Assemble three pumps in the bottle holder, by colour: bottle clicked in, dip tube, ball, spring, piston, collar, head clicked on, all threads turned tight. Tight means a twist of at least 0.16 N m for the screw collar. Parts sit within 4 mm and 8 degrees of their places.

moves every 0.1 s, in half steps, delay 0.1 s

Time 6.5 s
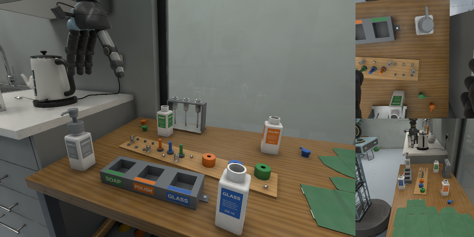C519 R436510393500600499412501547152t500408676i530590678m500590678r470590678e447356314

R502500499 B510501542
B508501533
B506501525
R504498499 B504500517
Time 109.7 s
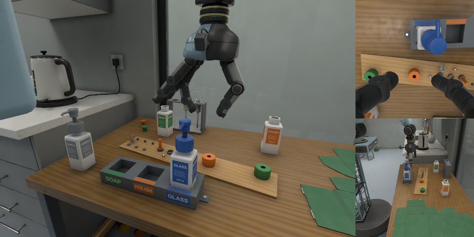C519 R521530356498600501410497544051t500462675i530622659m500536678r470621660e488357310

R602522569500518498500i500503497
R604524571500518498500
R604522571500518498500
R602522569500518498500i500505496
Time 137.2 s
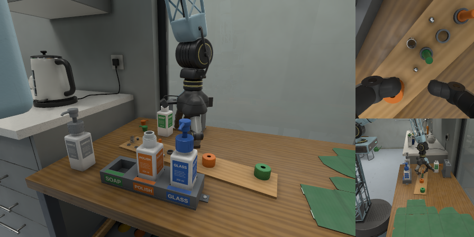C519 R512569386499600500487500599036t500469658i530624657m500528660r470623658e481393352

R502506502500506498500
hold
hold
hold
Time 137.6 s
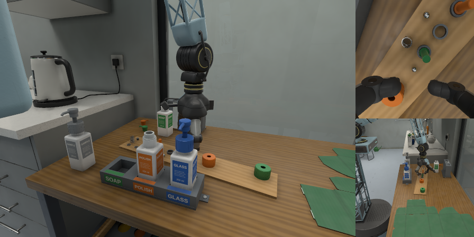C519 R513571386500600499492501600036t500469658i530624657m500528660r470625657e481395354

R500520500t500502500m500498500
R500542502t500505500m500495500
R500552502
R500548502t500504500m500495500
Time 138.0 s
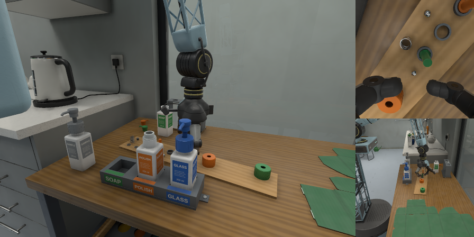C519 R513576387500600499492501600031t500472658i530624657m500526660r470625657e482398355

R500534500t500503500m500496500
R500524498t500503500
R500512500t500499499
Rt500502498i500497502m500495498r500497503
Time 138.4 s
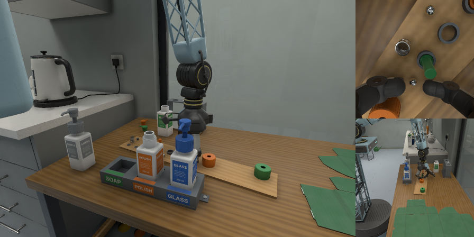C519 R513583387500600499492501600023t500475658i530624657m500521660r470625657e485405358

Rt500502500i500501499m500500501r500499500
Rt500502500i500500501m500497499r500499501
Ri500502498m500502501r500501499
Rr500504496
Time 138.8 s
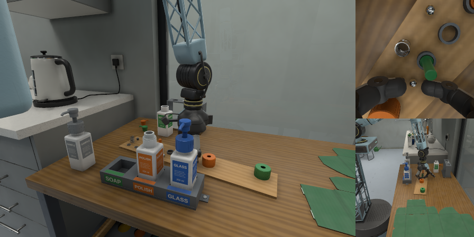C519 R513583387500600500492500600019t500476658i530625657m500519660r470621660e485405358

Ri500501499
Ri500503497
Rt500502500i500504496m500498500r500503497
R500500498t500505500m500495500r500503497
R500502498m500495500
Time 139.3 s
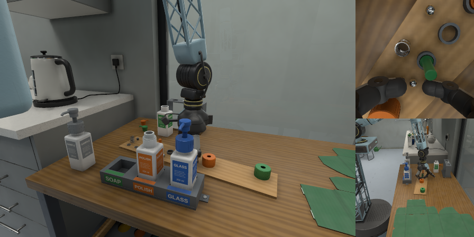C519 R513583387500600500492500600019t500478658i530620661m500520660r470621660e485405358

Rt500504500m500495500
Rt500503500m500495500
Rt500503500m500495500
Rt500504500m500495500
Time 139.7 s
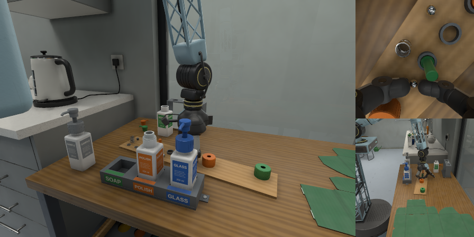C519 R513584387500600500492500600009t500482658i530620661m500514660r470621660e485405358

Rt500504500m500498500
Rt500500499i500504496m500497498r500503497
Rt500501498i500500499m500495496r500499500
Ri500497503r500496503
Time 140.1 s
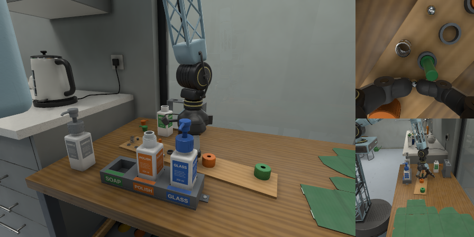C519 R513583387500600500492500600005t500484658i530620661m500512661r470621661e485405358

Rt500503499i500496503m500495498r500495504
R500498500i500497502r500497502
R500490500i500496503r500499501
R500474498i500494504
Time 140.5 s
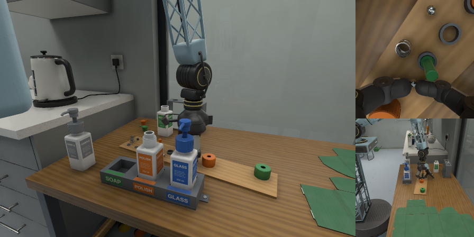C519 R513583387500600500492500600005t500483658i530614666m500511660r470611668e485405358

R495448493
R488420485
R479398481t500503498i500497502r500499500
R474384475
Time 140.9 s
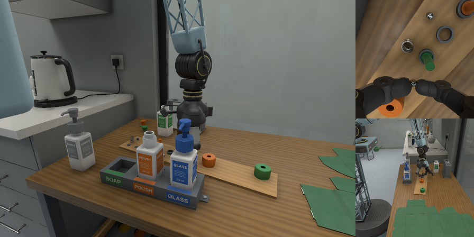C519 R512574385500600500492500600004t500483658i530608670m500511660r470611668e482396354

R472378472e441400437
R471380468e439404434
R458392457e438412430
R444412443e442422429
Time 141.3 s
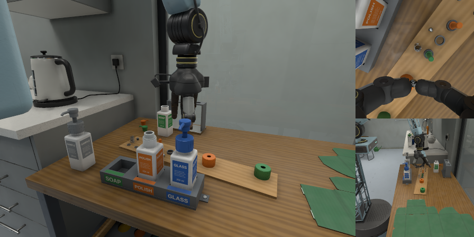C519 R506549380501600501492500600004t500483658i530606671m500511660r470605672e472376341

R427452425e452440442
R418488416e464460458
R420512418e476478475
R432520430e488490487
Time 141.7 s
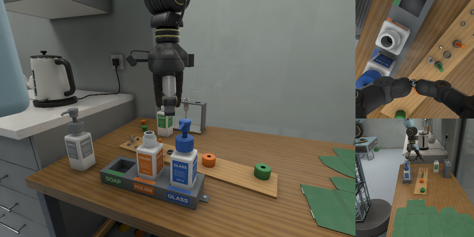C519 R493538365501600500492500600004t500483658i530606671m500511660r470604673e462362328

R455528454e505504507
R479534479e517516520
R495524495e516516516
R500510498500500502500e507508507
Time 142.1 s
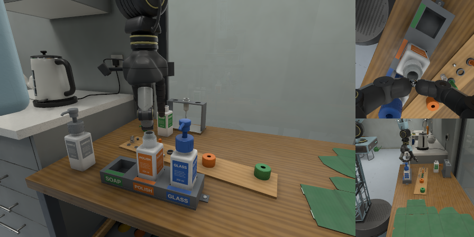C519 R482544355501600500492500600004t500483658i530606671m500511660r470604673e463363329

Re502500500
hold
hold
hold
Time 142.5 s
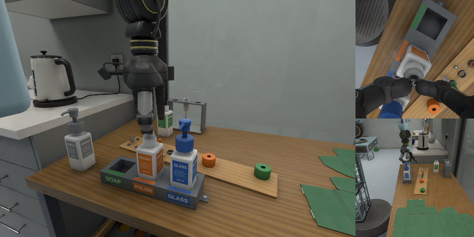C519 R482544355500600500492500600004t500483658i530606671m500511660r470604673e463363329

R500502500
R500506500
R502508500
R502510498
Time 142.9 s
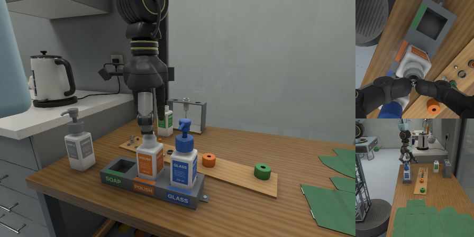C519 R482545355500600500492500600004t500483658i530606671m500511660r470604673e464364330

hold
hold
hold
hold
